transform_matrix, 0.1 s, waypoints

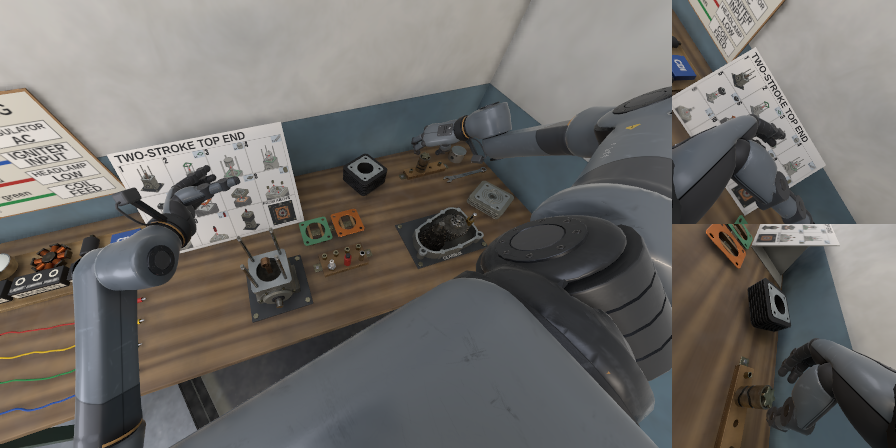R 543 -617 118, 35 -32 -88, 67 75 -1, 46, tips 17 16 123, 26 78 124, 6 78 124, -13 40 67. L 549 0 295, 37 -92 -10, -83 -38 40, 96, tips 17 13 122, 29 -106 123, 6 -107 125, -18 -107 121. Base. Camera 112 -34 678, 48 -27 -83, -48 -88 0
right matrix: -0.659 0.666 0.349 0.543 0.584 0.746 -0.321 -0.617 -0.474 -0.008 -0.881 0.118; gripper: 0.046; thumb: 0.017 0.016 0.123; index: 0.026 0.078 0.124; middle: 0.006 0.078 0.124; ring: -0.013 0.040 0.067
left matrix: 0.408 -0.834 0.371 0.549 0.061 -0.381 -0.923 0.000 0.911 0.399 -0.104 0.295; gripper: 0.096; thumb: 0.017 0.013 0.122; index: 0.029 -0.106 0.123; middle: 0.006 -0.107 0.125; ring: -0.018 -0.107 0.121
base: 0.000 0.000 0.000

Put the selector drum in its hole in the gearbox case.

right matrix: -0.657 0.667 0.352 0.544 0.584 0.745 -0.323 -0.618 -0.477 -0.006 -0.879 0.116; gripper: 0.045; thumb: 0.016 0.015 0.123; ring: -0.013 0.041 0.067
left matrix: 0.407 -0.834 0.371 0.549 0.062 -0.380 -0.923 0.000 0.911 0.399 -0.104 0.295
